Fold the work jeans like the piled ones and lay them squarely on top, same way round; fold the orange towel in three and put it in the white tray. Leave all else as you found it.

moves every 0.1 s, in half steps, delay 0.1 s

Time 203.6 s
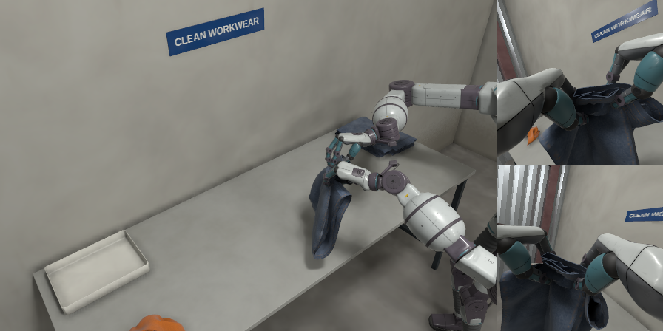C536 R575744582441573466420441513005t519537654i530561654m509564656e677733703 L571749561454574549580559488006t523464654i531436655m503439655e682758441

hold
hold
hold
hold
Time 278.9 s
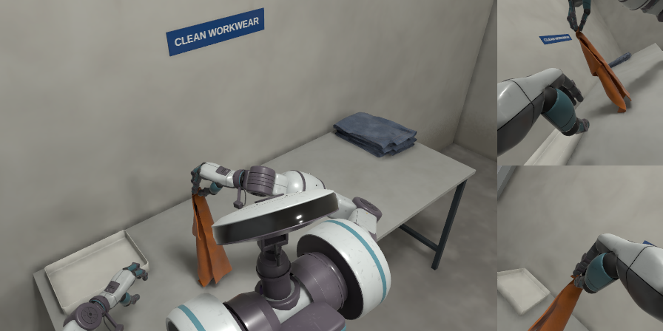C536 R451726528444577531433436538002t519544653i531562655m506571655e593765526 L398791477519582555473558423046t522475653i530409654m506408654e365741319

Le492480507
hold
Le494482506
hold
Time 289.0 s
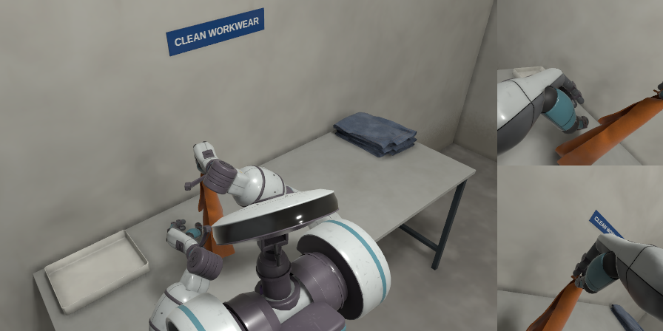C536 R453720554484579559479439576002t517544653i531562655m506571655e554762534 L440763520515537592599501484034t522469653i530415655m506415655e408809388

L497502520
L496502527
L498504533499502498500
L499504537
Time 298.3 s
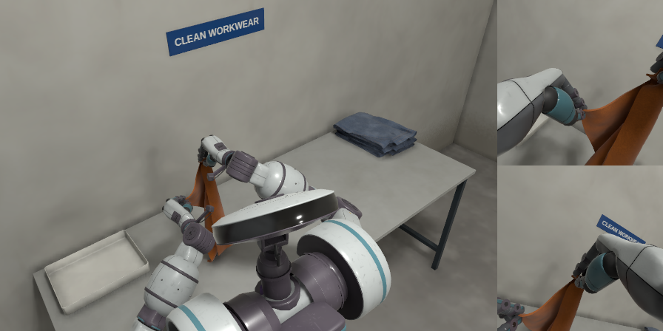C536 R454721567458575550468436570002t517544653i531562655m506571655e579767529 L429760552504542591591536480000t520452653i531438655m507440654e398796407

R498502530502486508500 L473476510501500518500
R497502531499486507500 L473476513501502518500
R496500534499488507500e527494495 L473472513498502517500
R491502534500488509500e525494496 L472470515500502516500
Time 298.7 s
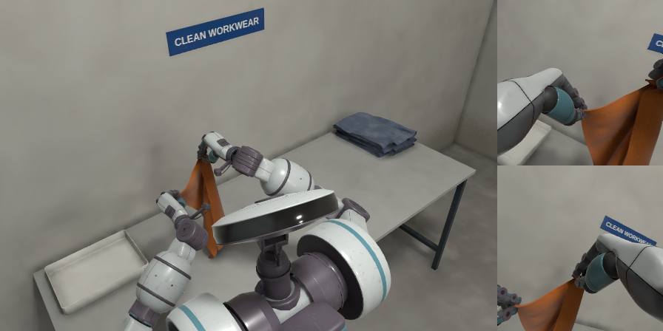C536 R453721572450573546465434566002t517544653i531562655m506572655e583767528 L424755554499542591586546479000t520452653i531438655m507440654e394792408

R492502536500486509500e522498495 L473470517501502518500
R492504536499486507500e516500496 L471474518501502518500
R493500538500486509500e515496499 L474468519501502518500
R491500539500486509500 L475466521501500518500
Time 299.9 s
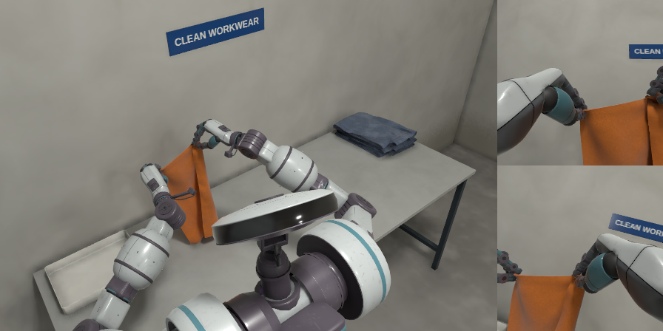C536 R445722597431566531459429557002t518544653i531562655m506572656e587762530 L406734569486540591561576476000t520452653i531438655m507440654e381771417

R485500535 L481466528499500514500
R489500534 L485472526500502513500
R491500530 L486476524500502512500
R491502525 L488478520500502509500
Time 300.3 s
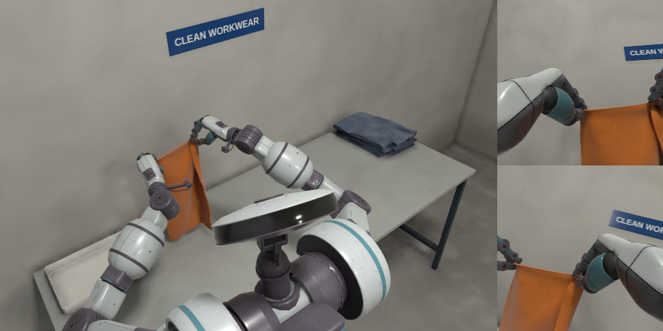C536 R443722604431566531458430558002t518544653i531562655m506572656e584760532 L403728574482539591553581476000t520452653i531438655m507440654e380766420

R492498523 L492478518500500509500
R493500517 L492484515499500507500
R495500512 L493488513501500506500
R498500508 L497492506
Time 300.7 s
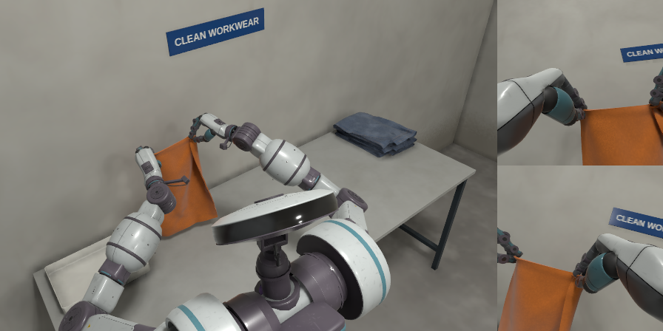C536 R441723608431566531458430558002t518544653i531562655m506572656e581759533 L400724579480538590548584475000t520452653i531438655m507440654e379762423

R498500505 L497496504
hold
hold
hold
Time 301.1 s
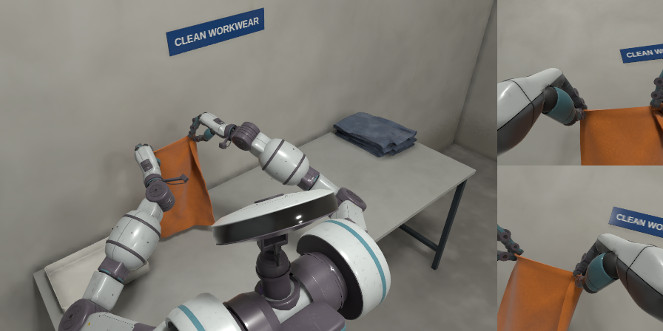C536 R440723610431566531459429558002t518544653i531562655m506572656e580759533 L400723580480537591547585476000t520452653i531438655m507440654e379762423

hold
hold
hold
hold
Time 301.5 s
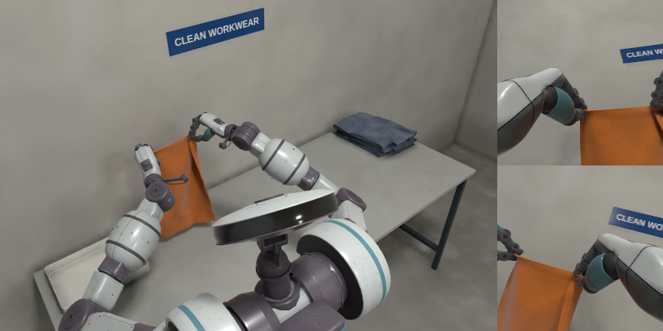C536 R440723610431566531459429558002t518544653i531562655m506572656e580759533 L400723580480537591547585476000t520452653i531438655m507440654e379762423

hold
hold
hold
hold
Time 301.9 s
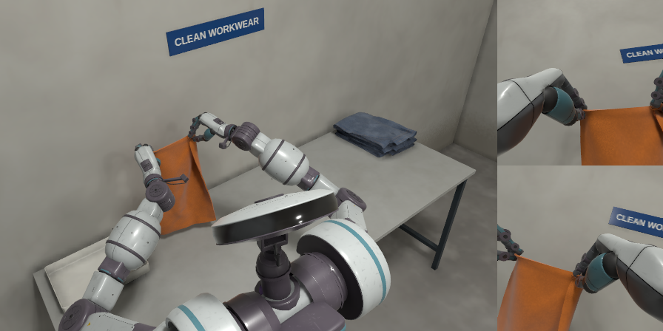C536 R440723610431566531459429558002t518544653i531562655m506572656e580759533 L400723580480537591547585476000t520452653i531438655m507440654e379762423

hold
hold
hold
hold
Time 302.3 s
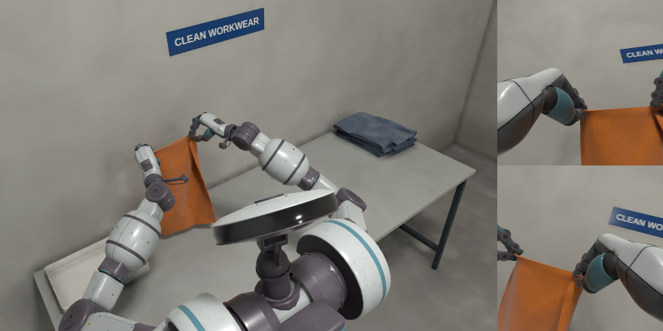C536 R440723610431566531459429558002t518544653i531562655m506572656e580759533 L400723580480537591547585476000t520452653i531438655m507440654e379762423

hold
hold
hold
hold
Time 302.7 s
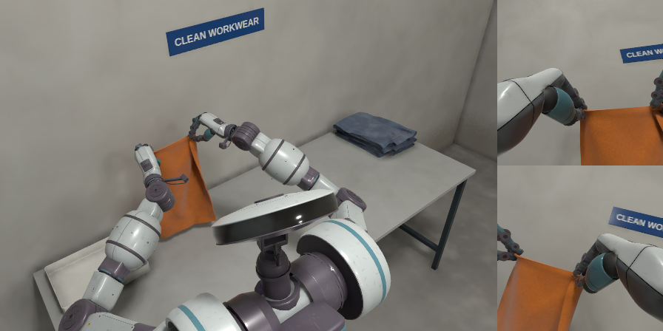C536 R440723610431566531459429558002t518544653i531562655m506572656e580759533 L400723580480537591547585476000t520452653i531438655m507440654e379762423

hold
hold
hold
hold
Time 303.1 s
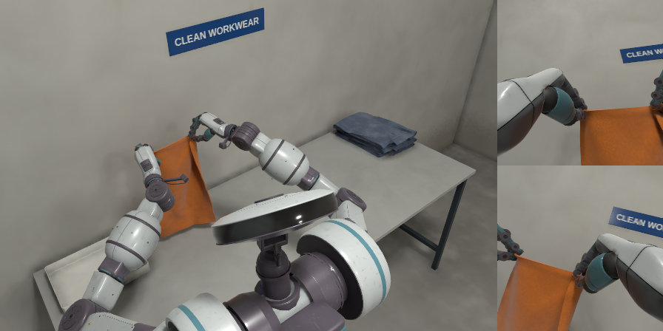C536 R440723610431566531459429558002t518544653i531562655m506572656e580759533 L400723580480537591547585476000t520452653i531438655m507440654e379762423

hold
hold
hold
hold
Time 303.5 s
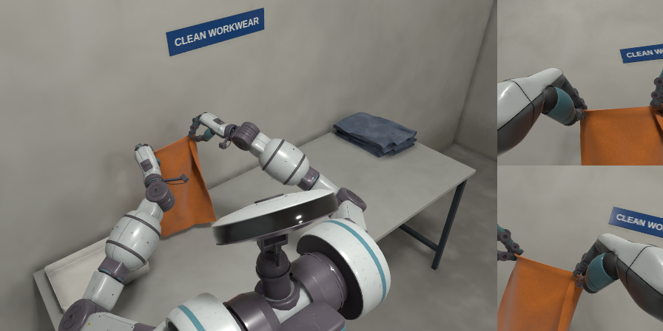C536 R440723610431566531459429558002t518544653i531562655m506572656e580759533 L400723580480537591547585476000t520452653i531438655m507440654e379762423

hold
hold
hold
hold
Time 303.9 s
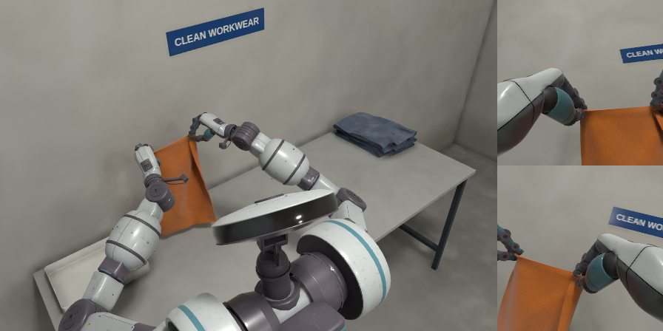C536 R440723610431566531459429558002t518544653i531562655m506572656e580759533 L400723580480537591547585476000t520452653i531438655m507440654e379762423

hold
L498500501
R499500503502498499500 L497500504
L497500506
R497498504503496496500 L494500510
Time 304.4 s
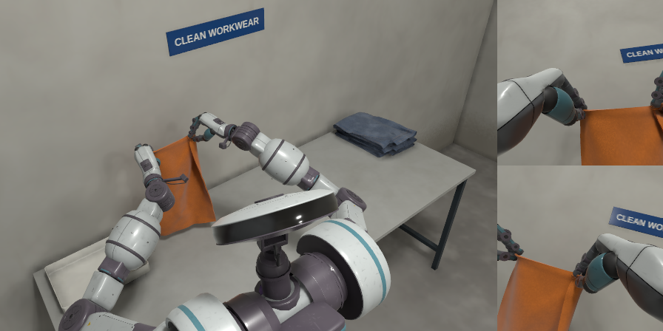C536 R440723610431566531458429557002t518544653i531562655m506572656e580758533 L399723580480537591547585476000t520452653i531438655m507440654e379761424

R496500502502494495500 L492500514
R496498505503494494500e507472510 L487498518
R494502506505492493500 L485500522
R495498507505490493500 L484502525
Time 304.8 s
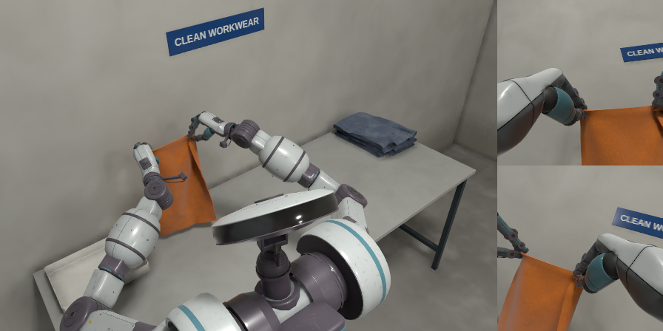C536 R439723611433568530453430554002t518544653i531562655m506572656e581753535 L397723584480537591547585476000t520452653i531438655m507440654e380760426

R493500508504488491500 L480504527
R491498509506486490500 L480504529
R490498510508486489500 L479504532
R490500510509484488500 L475510534e505486518
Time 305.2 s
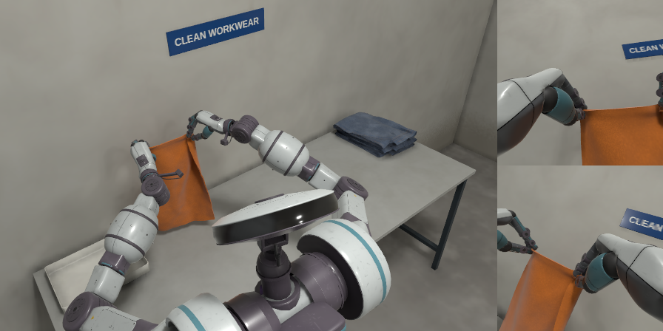C536 R438723612435571527444431546002t518544653i531562655m506572656e581746538 L393724590480537591546585476000t520452653i531438655m507440654e382759430

R487500514508482486500 L471518539498502501500e508488519
R486498517510482485500 L471528539e512494518
R484500518511480483500 L480540529496500500500e514504513
R483502518511478483500 L492548514496500500500e508514502
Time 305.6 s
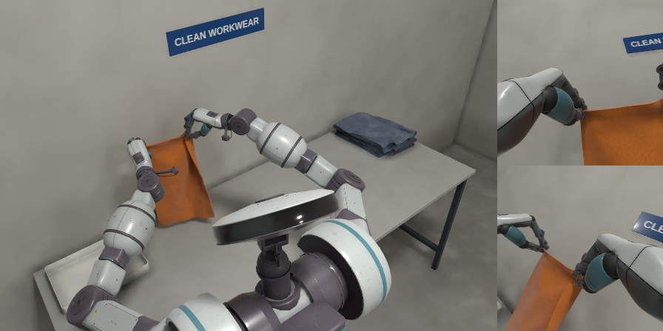C536 R435723615440576525432435533002t518544653i531562655m506572656e576740541 L387728597480538590546585475000t520452653i531438655m507440654e384758433

R484498520511478483500 L508548489496500500500
R483498518511478483500 L521546468496502500500
R482498521513478482500 L529536457
R480500522513478482500 L531532453497500499500
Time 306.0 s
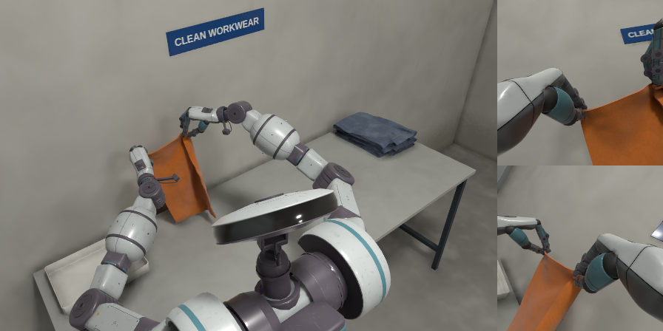C536 R432724619446581521420442516002t519544653i531562655m506572656e565735543 L390738594481541589546584471000t520452653i531438655m507440654e383763428

R479510528513480482500 L534530454496500500500
R477518533513480482500 L534528454
R476526531513478482500 L534524454497502499500
R481528524513478482500 L533528452496502500500
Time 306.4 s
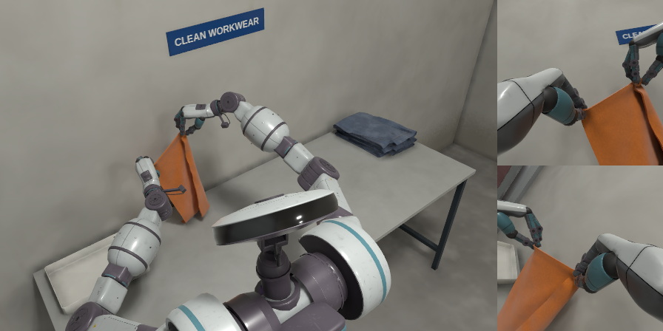C536 R428727625453586521412453498002t519544653i531561654m506572656e549729545 L397744584481542589546584470000t520452653i531438655m507440654e382768421

R495532507512480480500 L532528451496502500500
R513536491512480480500 L531532449496500500500
R529542473513482482500e523504501 L531532449496500500500
R539544463510486485500e551518502 L532532451494502501500
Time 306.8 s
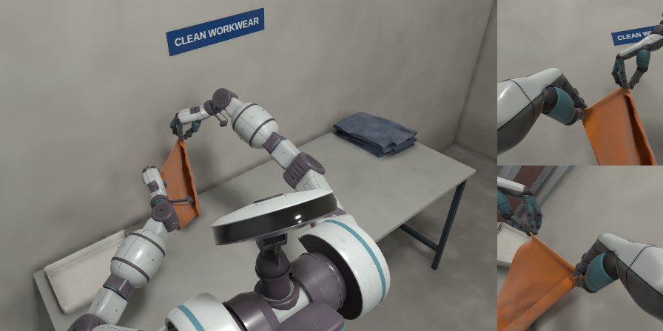C536 R426735624462590520408466479002t519545653i531561654m506573656e545727545 L404750575481545588546583468000t520450653i531436655m507439654e381772415

R549540453508490489500e571528500 L531534452494502501500
R554538444505492493500e582534496 L529536452493502499500
R554536436503494494500 L531536452
R553538435 L531534452494502501500
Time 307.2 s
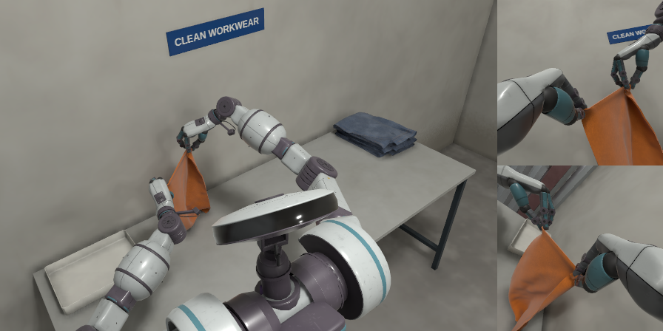C536 R436744613466591523408474470002t519545653i531561654m506573656e561734544 L411757566482548586546581464000t520450653i531437655m507439654e380776408

R551542436501498497500 L529540452494502501500
R551544438 L528536455493502499500
R549546439 L532538458493502499500
R546548438e582522478 L530536459494500501500
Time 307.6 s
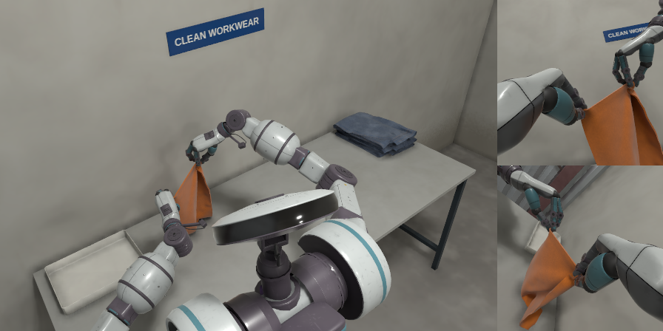C536 R446752600468592524408476469002t519545653i531561654m506572656e578741540 L418765556484552584545580460000t520450653i531437655m507439654e380780401

R545550437 L530540459494500501500
R547550436 L530538459495502498500
R545552437 L530538459495502498500
R544552439 L529540461494502501500
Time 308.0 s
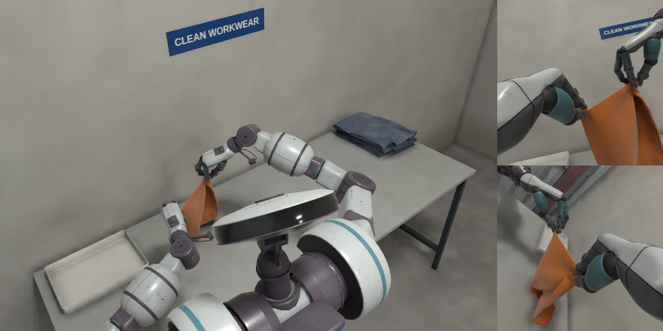C536 R454761589468592524408476469001t519545653i531561654m506572656e590744536 L423772548484554582545578457000t520450653i531437655m507439654e381783397

R543554440497500499500 L529540461494500501500e501510477
R544554442 L527540462495500498500e503512476
R542556443 L527540462495502498500
R540556444498500501500 L529544461493502499500
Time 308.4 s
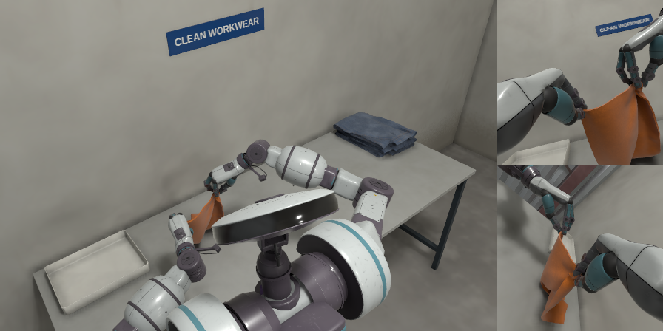C536 R464773575468592524408476469001t519545653i531561654m506572655e608747529 L430781539485558580545576454000t520450653i531437655m507439654e382786390

R538556445e557496471 L528542464494500501500
R538556448e554490473 L527544465494500501500
R537556450 L525544466496502500500
R534552454 L523540467496502500500
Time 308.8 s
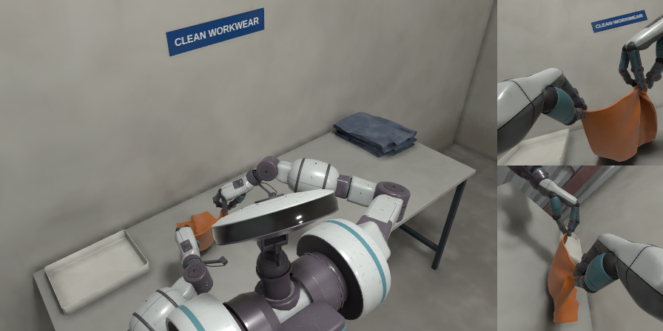C536 R472785564468592524408475470001t519545653i531561654m506572655e619745522 L436790531485561578545574450000t520450653i531437655m507439654e384790384

R530550459 L520536471496500500500
R526546461 L521534475496500500500
R525542466 L520532478496502500500
R522540470 L516528480496502500500
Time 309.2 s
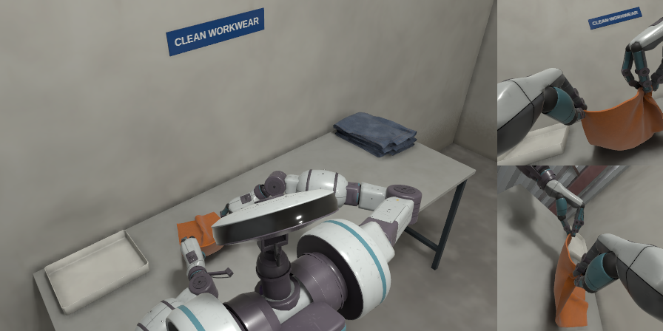C536 R478795555468592524408475469001t519545653i531561654m506572655e626744518 L440798525486563576544573448000t520450653i531437655m507439654e386793380

R520536473497498499500 L513526482
R517532477 L511524483497500499500
R515528481 L510520485497500499500
R511522483 L509518488497500499500
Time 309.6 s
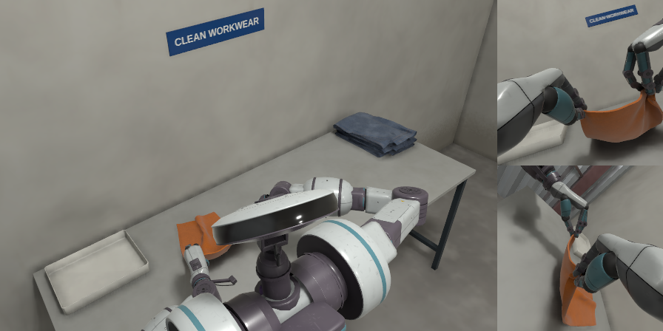C536 R482802550468592523408475469001t519545653i531561654m506572655e630744515 L443803521486565575544572446000t520450653i531437655m507439654e387795377

R510518485 L509516491
R508514489 L505512493
R503510494 L502506495
R503506496 L501504497498500501500
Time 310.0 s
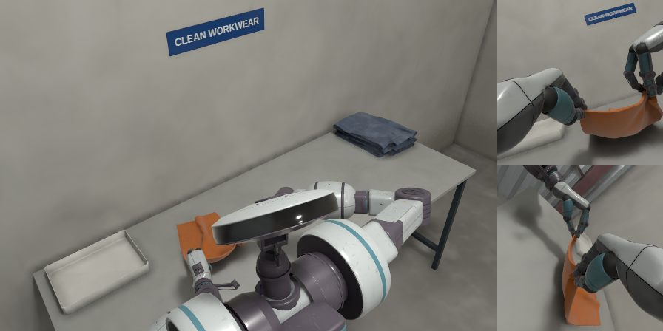C536 R484805547468592523408475469001t519545653i531561654m506572655e631744514 L444806519487566574544571445000t520450653i531437655m507439654e388796376

hold
hold
hold
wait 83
R503506496 L503504496499500498500
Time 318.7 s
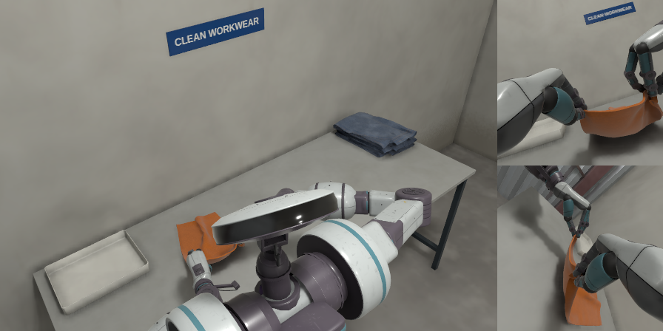C536 R484806547468592522408475469001t519545653i531561654m506572655e631744514 L445806518486566574544571445000t520450653i531437655m507439654e388796376

R506510494 L505510493497500499500
R512520489 L509518488495502498500
R516528484 L513526482494502497500
R520538478 L518538474491500496500
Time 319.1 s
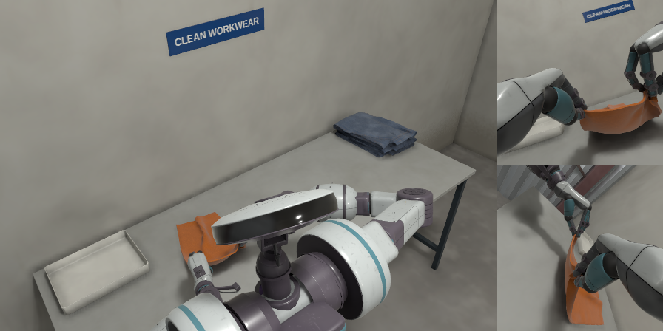C536 R486809545468592522408475469001t519545653i531561654m506572655e632743513 L446809517488568572544569443000t520450653i531437655m507439654e388796375

R524544473500502500500 L520544471489500497500e506506485
R528546471 L522546470492502498500e506504485
R528548471 L522546470492502498500
R528550471 L523550467
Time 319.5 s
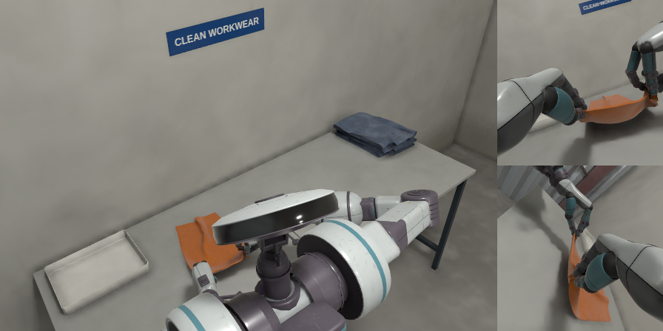C536 R492820539468592523408475470001t519545653i531561654m506572655e637742510 L451820509490573567546564438000t520450653i531437655m507439654e390798371

R528548471 L524548469495500498500
R528546471 L522548470
R528546471 L523548467
R529546473 L523550467
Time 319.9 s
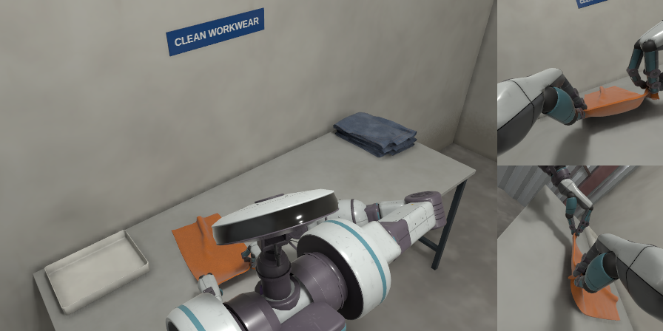C536 R498830533468592523408475469001t519545653i531561654m506572655e640742507 L456830503490575566546562437000t520450653i531437655m507439654e394801366

R529544470 L523548467
R527540474 L520542473
R521532480 L515534478
R514522488 L510524485
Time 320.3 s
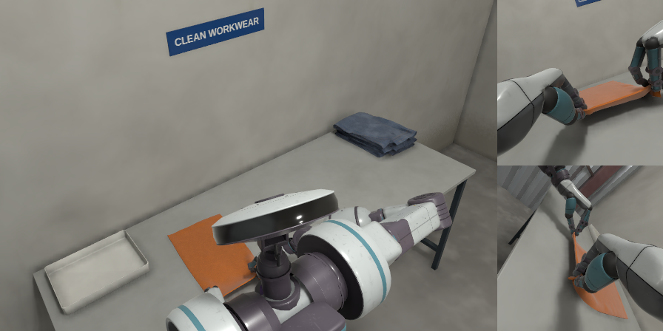C536 R503837528468592523408476469002t519545653i531561654m506572656e641742505 L460838497490574566546562437000t520450653i531437655m507439654e397803362

R509514491 L506516490
L502508495
R502502499
L500500500
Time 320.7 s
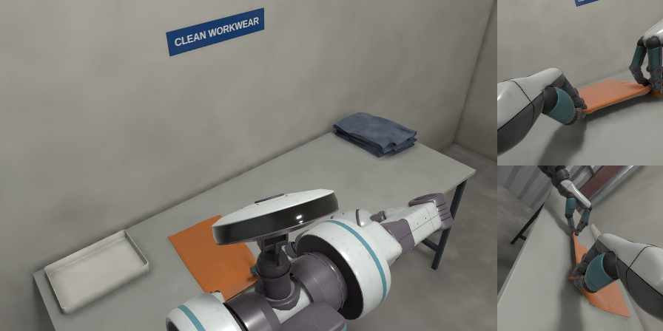C536 R504840526468592523408476469002t519545653i531561654m506572656e642742504 L461841495490575566546562437000t520450653i531437655m507439654e398805360

hold
L500498500t505472488i497521490
Rt504520492i498492496m500495496 L496496497t504484493i498510495m499499498
R501500502t503498498i499516502m500508498 L495492496t502506499i499489500m499485500e489492501
Rt502483500i499525501m500516499 L497492495t502523501i499476500m499479501
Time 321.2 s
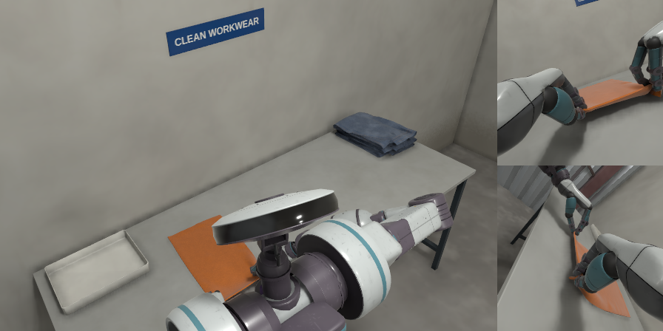C536 R504840526468592523408476469004t519545652i530564655m505575654e642742504 L460840495490575566546562436000t519450652i531434655m506434653e397804360

R503500501t502479501i499525501m500516500 L501494497t502526501i499475499m500474501
R503500501i499522498m500513500 L504496498i499482499
Rt500493500i499515497m500505500 L504496498t500507500i500493499m500492500
R501496502t500499500 L503494496t500501500i500499500
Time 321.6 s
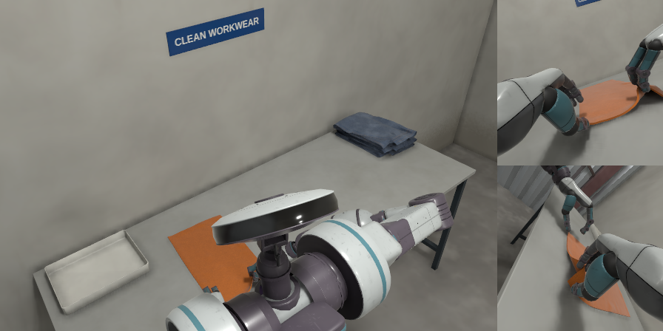C536 R505840526468592523408476469046t521526653i529592654m506592654e642742504 L460839494491575566546562436044t521475653i530409654m506410654e397803360

R503492501i500498500m500498500 L502494495
R503488501i501495502 L503492494
R500486500i501494502 L503490494
R500482500 L504488495
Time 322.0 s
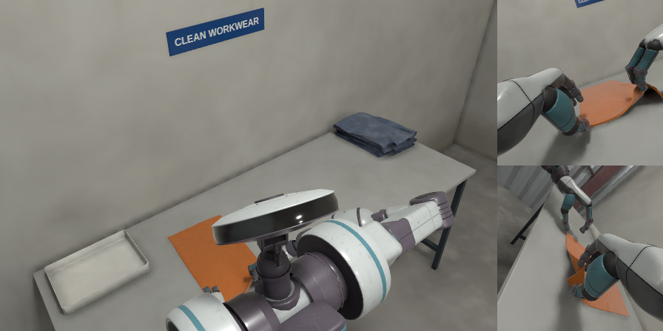C536 R505838527468592523408476469046t521525653i530593654m506591654e643740504 L461837493491575566546562436045t521475653i530409654m506410654e397803359

R500478500 L504486495
R500476500 L504484495
R500474500 L503480496
R500472500 L501476497
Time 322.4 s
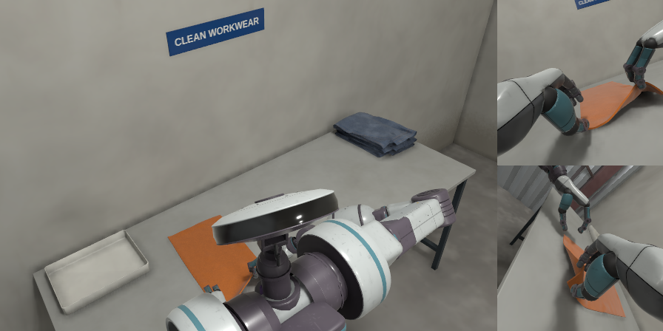C536 R505833527468592523408476469045t521525653i530590655m506591654e644736504 L462834492491575566546562436045t521475653i530410654m506410654e396803359

R500468500 L501470497
R499466498 L503468496
R500468500 L503470496
R500480500 L503482496
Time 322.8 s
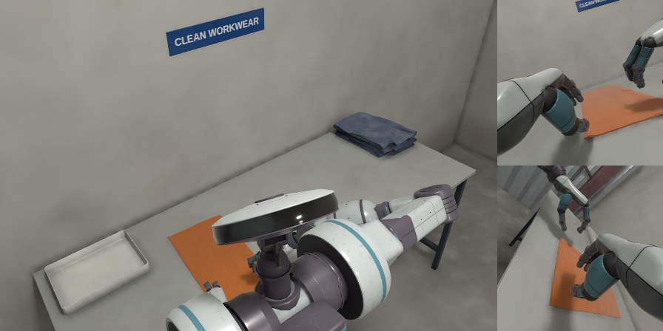C536 R505827527468592523408476469045t521525653i530590655m506591654e645733504 L462828492491575566546562436045t521475653i530409654m506410654e396803359

L502494499
hold
hold
Rt500501500i500497500m500499500 L500498500500502500500t500498500i500501500m500501500
Rt500502499 L500498500502504499500t500499500i500499500m499500500
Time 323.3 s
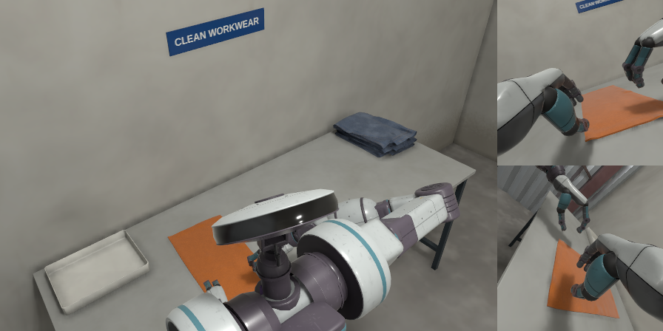C536 R505825527468592523408476469044t521525653i530590655m506591654e645732504 L463827491491575566546562436045t521475653i530410654m506410654e395802359

R500498500500502500500t501510498i500493498m500497499 L500498500503506501500t500492499i500504500m500502500
R500500500t500502500i500500499m500498500 L499498498505510502500t500499500i500501500m500501500
R500500500498502501500t500505500i500497499 L498496501507514501500t500499500
R500502500498504501500t500497501i500503501m500500501 L499494503510516501500t501491498i500506499m500504499
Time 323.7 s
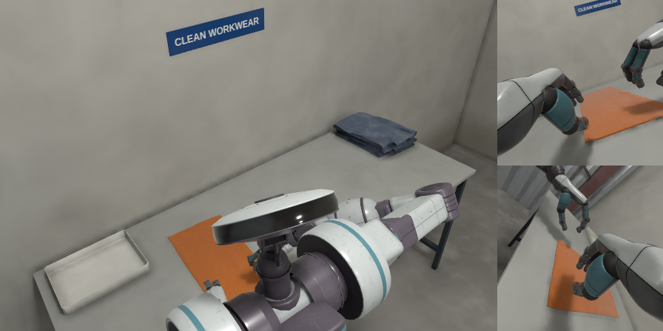C536 R505825527468592523408476470035t522532652i530585654m506588654e645731504 L463826491493573568543563436038t522470653i530412654m506411654e393801358

R501500502497506499500 L500492504510520501500t500501500i500501500m500501500
R500500500499506498500 L502490504513524502500t500497500i500502500m500501500e463464491
R501500502499506498500 L502488504513526502500t499506502i500497501m500499501
R500502500497506499500 L505488504512528500500
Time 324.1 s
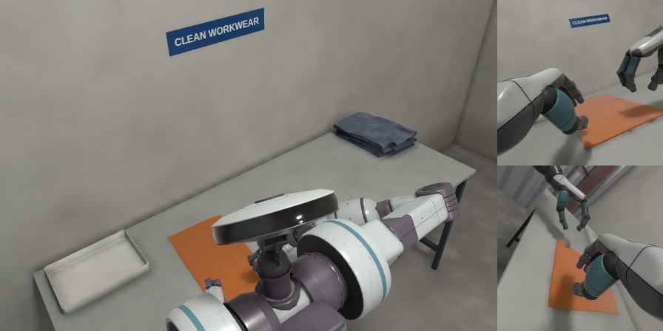C536 R505825527469592523407475474038t522529653i530587655m506588655e645731504 L463824492503567574531570435034t522468652i530414654m506413654e386793356

R501502502497508499500 L506486506512530500500i500499500
R501502502497508499500 L509486504510530501500t500501500
R500502500497510499500 L509486504510530501500
R500502500497510499500 L511486503507530501500
